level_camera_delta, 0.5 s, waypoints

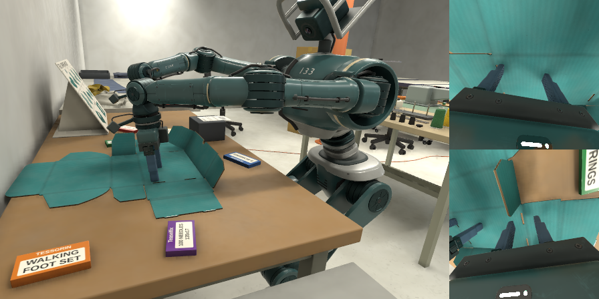R -245 273 895, 8 98 -19, -39 21 90, 40. L -171 303 720, 12 99 2, -12 0 99, 80. Base. Camera 319, 1 31 95, 100 -4 0

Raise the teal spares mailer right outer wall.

R468509609510492503500 L500517500502501499501 B500500500
